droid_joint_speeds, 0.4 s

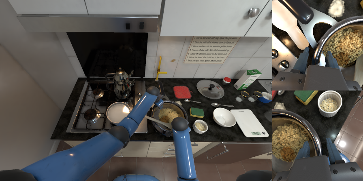R joints -1 -11 119 -24 -88 50, 428 -302 157, 30 -40 -87, -79 -61 0, 46. L joints -34 37 56 7 -72 -20, 603 -164 157, 23 -29 -93, -79 -61 0, 46. Torso joints 839. Base. Head 0 50. Camera 107 0 911, 64 0 -77, 0 -100 0

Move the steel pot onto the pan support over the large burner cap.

[0.00, 0.00, 0.00, 0.00, 0.00, 0.00, 0.91, 0.01, 0.01, -0.01, 0.02, -0.01, -0.02, 0.91, 0.000, 0.000, 0.000, 0.000, 0.00, 0.00]
